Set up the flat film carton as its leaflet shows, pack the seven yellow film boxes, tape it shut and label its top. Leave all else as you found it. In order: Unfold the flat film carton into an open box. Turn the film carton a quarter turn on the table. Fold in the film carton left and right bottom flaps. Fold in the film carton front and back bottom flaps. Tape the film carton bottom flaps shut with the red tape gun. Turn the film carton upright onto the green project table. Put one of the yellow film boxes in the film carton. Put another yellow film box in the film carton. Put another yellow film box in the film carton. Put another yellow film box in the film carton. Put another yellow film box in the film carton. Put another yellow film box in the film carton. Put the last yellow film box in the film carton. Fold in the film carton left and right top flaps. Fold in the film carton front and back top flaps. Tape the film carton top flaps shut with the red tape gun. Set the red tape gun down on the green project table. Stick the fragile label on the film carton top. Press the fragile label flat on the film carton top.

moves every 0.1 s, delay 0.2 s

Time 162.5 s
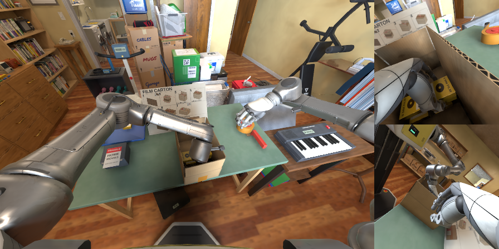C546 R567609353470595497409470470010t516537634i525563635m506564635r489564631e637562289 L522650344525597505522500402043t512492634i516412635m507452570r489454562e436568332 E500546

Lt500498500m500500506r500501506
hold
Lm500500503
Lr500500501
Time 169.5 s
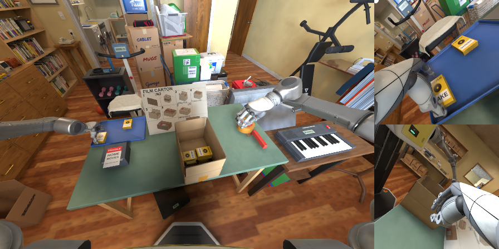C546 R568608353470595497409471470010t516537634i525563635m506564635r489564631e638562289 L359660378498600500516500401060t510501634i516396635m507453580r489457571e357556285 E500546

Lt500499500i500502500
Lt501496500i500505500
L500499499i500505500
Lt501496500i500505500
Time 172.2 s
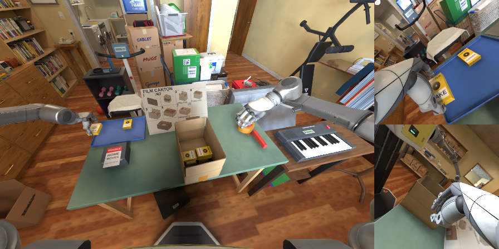C546 R568608354470595497409470470010t516537634i525563635m506564635r489564631e638562289 L359640378498600500516500401051t511495634i516404635m507451568r489453560e354545280 E500546

L526490493t501485500
L543485488t501485500
L555480485500499500500t500485500
L560478483t500485500e505482505
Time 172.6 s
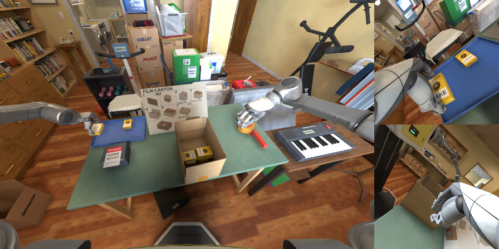C546 R568608354470595497409471470010t516537634i525563635m506564635r489564631e639562289 L366638376498600500516500401051t511495634i516404635m507451568r489453560e355540280 E500546

L562477483499499500500t500485500
L562478483t500485500
L562479483499499500500t500485500
L562479483t500485500
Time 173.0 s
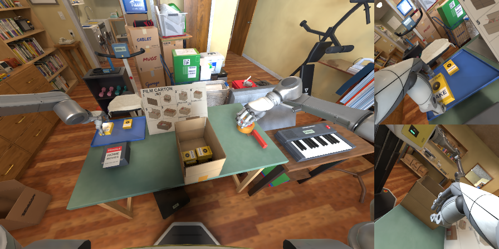C546 R568608354470595497409470470010t516537634i525563635m506564635r489564631e638561289 L389630370498600500517501401051t511495634i516404635m507451568r489453560e356534281 E500546

L562479483499499500500t500485500
L562479483t500485500e519494529
L562479483t500485500e522494532
L562478483t500485500e527494535
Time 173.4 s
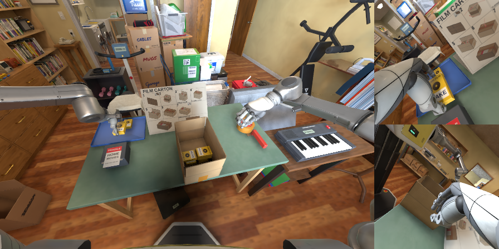C546 R568608354470595497409470470010t516537634i525563635m506564635r489564631e638561289 L414621363498600500519501402051t511495634i516404635m507451568r489453560e361531289 E500546

L562479483499499500500t500485500
L561479483t500485500
L561479483t500485500
L561479483t500485500
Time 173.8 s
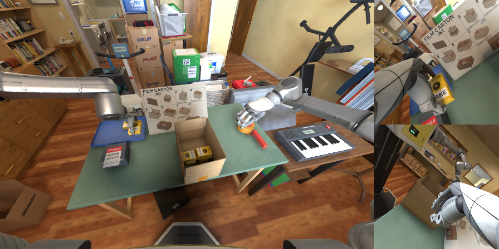C546 R568608354470595497409470470010t516537634i525563635m506564635r489564631e638562289 L439613357498600500520501402051t511495634i516404635m507451568r489453560e372529303 E500546

L561481482499499500500t500485500
L561486480t500485500e556494537
L561491479t500485500
L561495478500499500500t500485500
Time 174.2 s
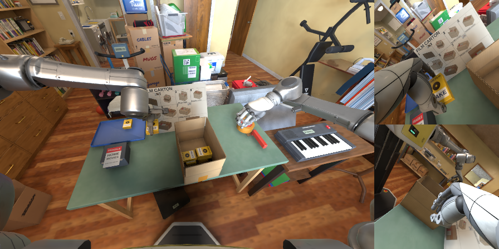C546 R568608353470595497409470470010t516537634i525563635m506564635r489564631e638562289 L464605350498600499521500402051t511495634i516404635m507451568r489453560e391527318 E500546

L560498478t500485500i501515500
L557500481t500485500
L550502486t500485500
L536508493500500500500t500485500
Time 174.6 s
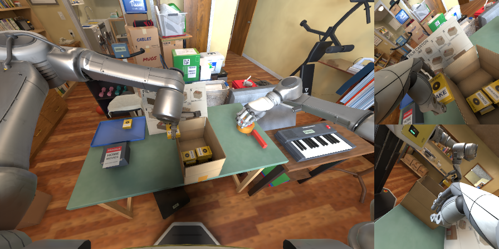C546 R567608353470595497409470470010t516537634i525563635m506564635r489564631e638561289 L489604342497600499522500402051t511495634i516404636m507451568r489453560e418527329 E500546

L522516499t500485500
L508530501t500485500
L501541500t500485500
L499551499t500485500
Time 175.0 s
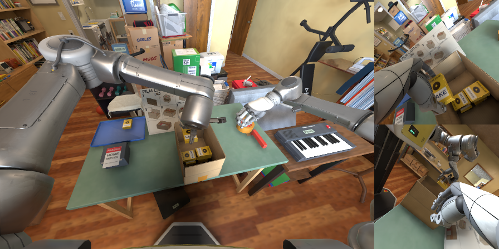C546 R567608353470595497409470470010t516537634i525563635m506564635r489564631e637561289 L503609340497600499522500402051t511495634i516404636m507451568r489453560e430533333 E500546

L499556499t500485500
L499557499t500485500
L499554499t500485500
L498544498t500485500
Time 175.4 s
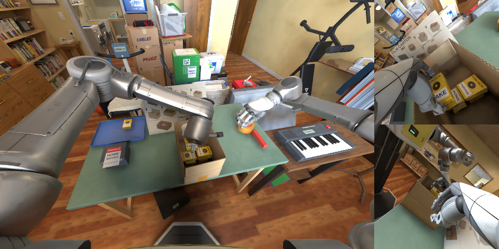C546 R567608353470595497409470470010t516537634i525563635m506564635r489564631e638561288 L503630340497600499522500402051t511495634i516404636m507451568r489453560e434548334 E500546

L498533498t500485500
L499521499t500485500
L499512499t500488500i500511500
L499505499t500496500i500504500
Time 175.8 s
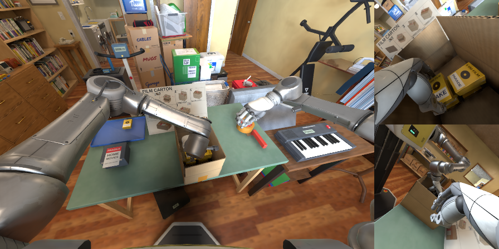C546 R567608353470595497409470470010t516537634i525563635m506564635r489564631e638561288 L503648340497600499522500402051t511495634i516404636m507451568r489453560e436558333 E500546

Lt500501500i500499500
hold
Lt500501500i500499500
Lt500501500
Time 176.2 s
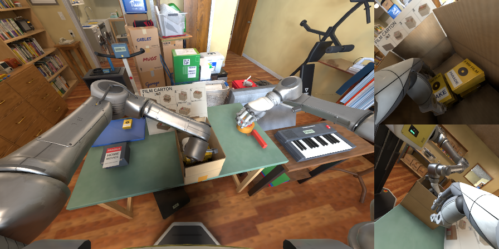C546 R567608353470595497409470470010t516537634i525563635m506564635r489564631e638561289 L503650340497600499522500402053t511497634i516403635m507451568r489453560e436559333 E500546

Lt499503500i500497500
Lt499506500i500493500m500501504r500502503
Li500494500m500502507r500501505
Lt500502500m500502508r500501506
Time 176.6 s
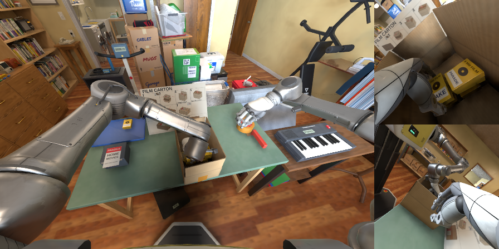C546 R567608353470595497409470470010t516537634i525563635m506564635r489564631e637561289 L503650340497600499522500402057t510499634i516400635m507451568r489453560e436559333 E500546

Lm500500507r500501506
Lm500500505r500501505
Lm500500504r500502504
Lm500500502r500501503
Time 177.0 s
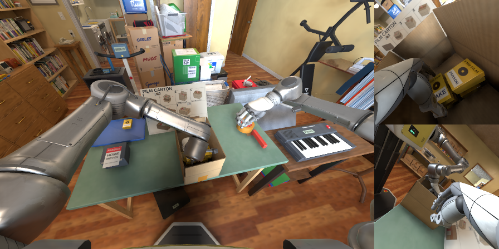C546 R567608353470595497409470470010t516537634i525563635m506564635r489564631e638561289 L503650340497600499522500402062t510503634i516395635m507453577r489455568e436559333 E500546

hold
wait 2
L498499499
L497499499
hold
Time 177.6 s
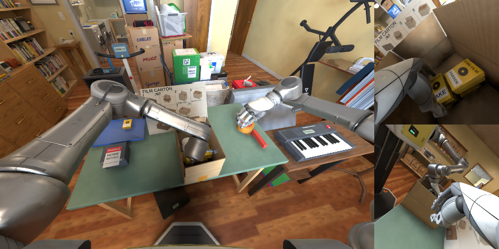C546 R567608353470595497409470470010t516537634i525563635m506564635r489564631e638561289 L503650340497600499522500402062t510502634i516395635m507453580r489456571e436559333 E500546

hold
hold
L499492499
L499483499
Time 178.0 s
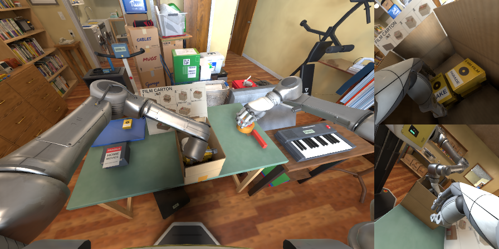C546 R567608353470595497409470470010t516537634i525563635m506564635r489564631e638561289 L503650340497600499522500402062t510502634i516395635m507453580r489456571e436559333 E500546

L499468499
L499455499
L499442499e491464500
L498435500e490461498
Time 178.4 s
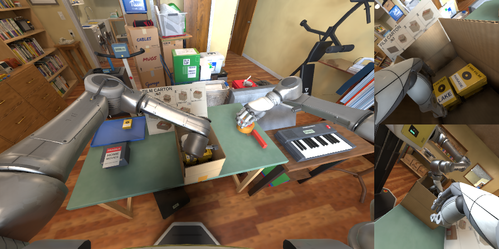C546 R567608353470595497409470470010t516537634i525563635m506564635r489564631e638561288 L503638340498600500522500402062t510502634i516395635m507453580r489456571e434550334 E500546

L496435502500498499500
L491441506500496499500t500499500i500502500
L478459515502490497500t501495500i500506500
L465478525503484495500t501492500i500509500
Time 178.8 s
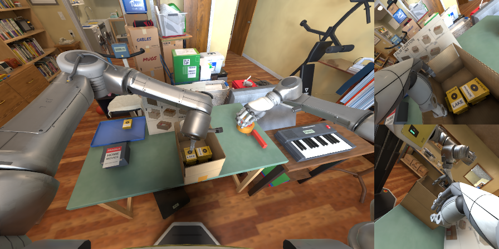C546 R567608353470595497409470470010t516537634i525563635m506564635r489564631e637561289 L501613341499600500524501403061t510502634i516396635m507453580r489456571e428534333 E500546

L455493532504480493500t502490500i500510500
L452498536505478492500t501496500i500505500
L451501536506477492500t501496500i500504500
L452501536506477492500t500498500i500503500
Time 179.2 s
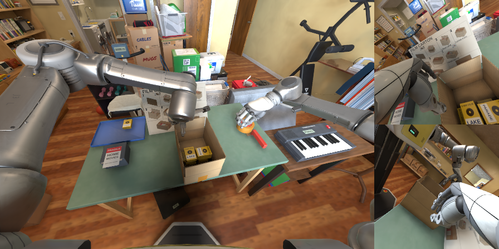C546 R567608353470595497409470470010t516537634i525563635m506564635r489564631e638561289 L486607354507600506549502413047t512493634i516407635m507453580r489456571e412532329 E500546

L452501535505477493500t500493500i500508500m500500498r500500498
L451502535505477494500t500499500i500501500m500500501r500501500
L448508533504478495500t500497500i500502500m500500501
L446514531504480497500t500501500i500496500r500500501
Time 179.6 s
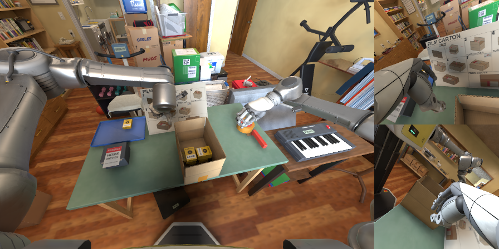C546 R568608353470595497409470470010t516537634i525563635m506564635r489564631e638561288 L466608369514598516575501433039t512488634i516412635m507453579r489457570e398535324 E500546

L444519528502481499500
L444521527501481500500
L444522526501481500500
L444522526501481500500
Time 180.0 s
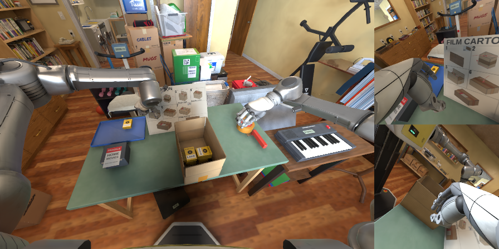C546 R568608353470595497409470470010t516537634i525563635m506564635r489564631e638561288 L444615382511597522590499457042t512489634i516409635m507453580r489457571e390540320 E500546

L444522526501481501500
L444523526501481501500
L445523526500482500500
L445522526500482500500
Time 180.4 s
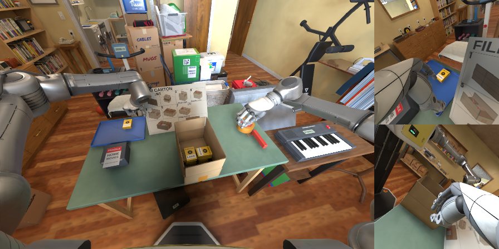C546 R568608353470595497409470470010t516537634i525563635m506564635r489564631e638561288 L421625394504597525599500483042t512489634i516409635m507453580r489457571e388546318 E500546

L447521525501482501500
L451521523501482501500
L460516519501486501500
L471512513501490501500
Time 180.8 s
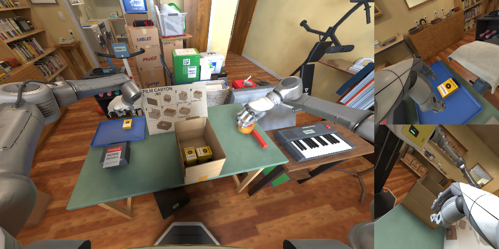C546 R568608353470595497409471470010t516537634i525563635m506564635r489564631e638561288 L399634405498597525600500509042t512489634i516409635m507453580r489457571e392555321 E500546

L485505507
hold
hold
hold
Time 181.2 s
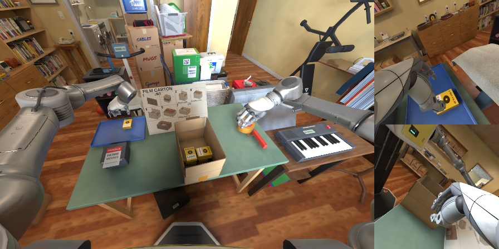C546 R568608353470595497409470470010t516537634i525563635m506564635r489564631e638561288 L390638409495597525598500518042t512489634i516409635m507453580r489457571e396558322 E500546

hold
hold
L501499499
L502499499
hold
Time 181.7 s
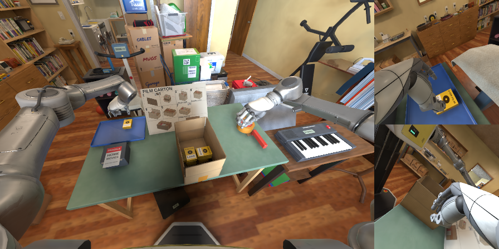C546 R568608353470595497409470470010t516537634i525563635m506564635r489564631e638561288 L391638409495597525598501518042t512489634i516409635m507453580r489457571e396558322 E500546

hold
hold
L499507498
L499516498
L499528498
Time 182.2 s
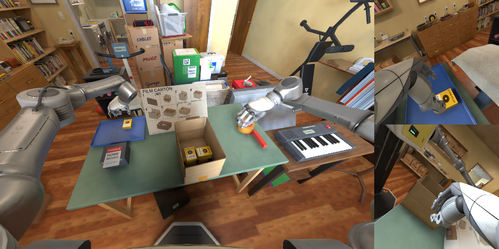C546 R568608353470595497409470470010t516537634i525563635m506564635r489564631e638561288 L391638409495597525598501518042t512489634i516409635m507453580r489457571e396559323 E500546

L500535498
L500537497
L500532497
L499524498
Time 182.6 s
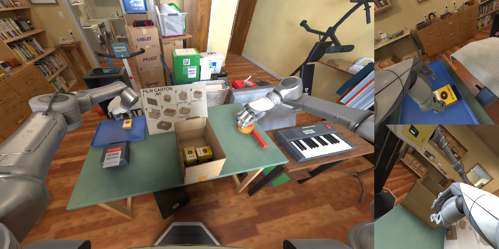C546 R568608353470595497409470470010t516537634i525563635m506564635r489564631e638561288 L391650409495597525598500518042t512489634i516409635m507453580r489457571e401567323 E500546

L499516498
L500508498
hold
hold
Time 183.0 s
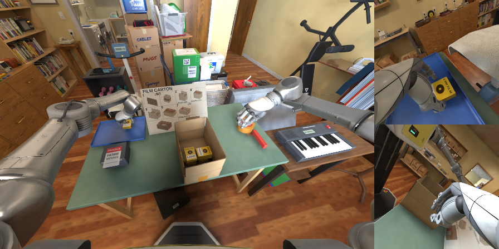C546 R568608353470595497409470470010t516537634i525563635m506564635r489564631e638561288 L391660408495597525598501518042t512489634i516409635m507453580r489457571e404572324 E500546

Li500502500
Lt501497500i500505500
L500499499
Li500505500
Lt500498500i500505500
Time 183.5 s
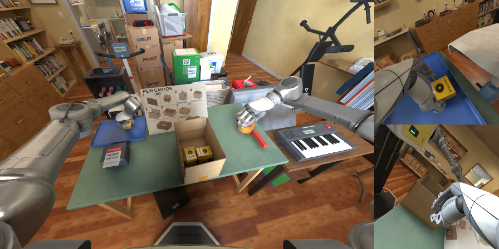C546 R568608353470595497409470470010t516537634i525563635m506564635r489564631e638561288 L391660408495597525598501518039t512488634i516412635m507453580r489457571e404572324 E500546

L500499498t500498500i500505500
Lt500497500i500501500
Lt500499500i500503500
Lt500493500i501508499m500500497r500500498
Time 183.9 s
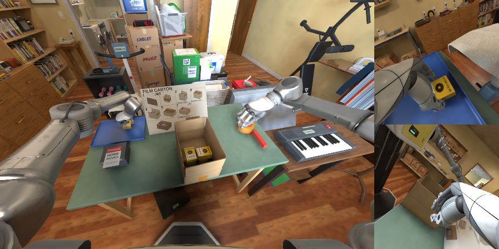C546 R568608353470595497409470470010t516537634i525563635m506564635r489564631e638561288 L391660408495597525598501518035t513486634i516416636m507453580r489457571e404573324 E500546

Lt500488499i501514498r500500497
Lt500486499i501514498m500500496r500500497
Lt501485498i501515498m500500497r500500497
Lt501485498m500500497r500500497
Lt501485498m500500497r500500497
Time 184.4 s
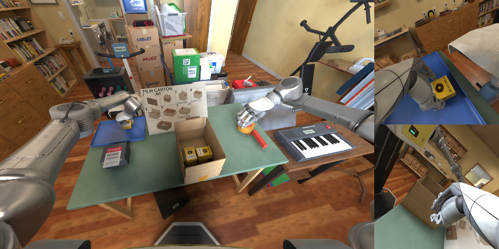C546 R568608353470595497409470470010t516537634i525563635m506564635r489564631e638561288 L391660408495597525598501518034t513485634i516418635m507453576r489456568e404573324 E500546

L499496498t501485498m500500497r500499497
L499487498t501485498m500500497r500499497
L499477499t501485498m500500497r500499497
L500465499500499499500t501486498i502515497m500500497r500499497
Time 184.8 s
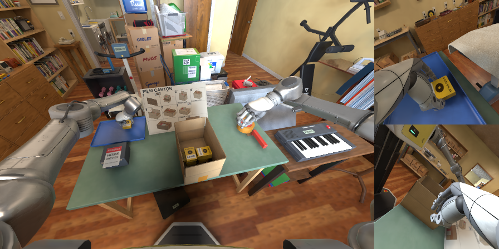C546 R568608353470595497409470470010t516537634i525563635m506564635r489564631e638561288 L391658408495597525598501518033t513485634i516418636m507453572r489456564e403571323 E500546

L500458498t501486498m500499497
L499462498t500486498r500499499
L499472499500500500500t500485498m500499498r500499499
L500485499t501484498
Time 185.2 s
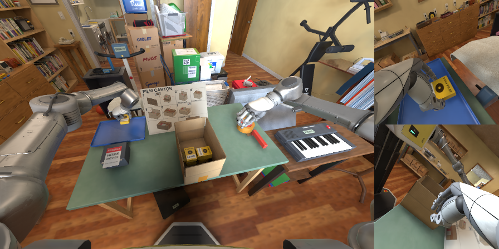C546 R568608353470595497409470470010t516537634i525563635m506564635r489564631e638561288 L391644408495597525598500518034t513486634i517419635m507452569r489455561e397562323 E500546

L500493499t501484499
Lt501484499
Lt501484498
Lt501484498
